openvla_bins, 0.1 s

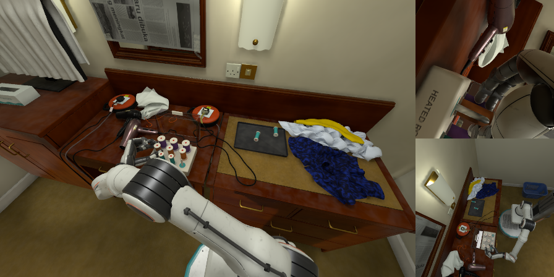R -272 51 840, 77 -26 58, -61 -59 54, 36, tips 22 38 177, 34 95 179, 9 94 178, -14 59 90, -30 56 83. Base. Head 13 48. Camera 747, 0 -67 -74

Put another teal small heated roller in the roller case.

125 125 121 128 128 128 68 128 128 128 128 128 128 128 128 128 128 127 129 128 128 128 128 128 128 128 128
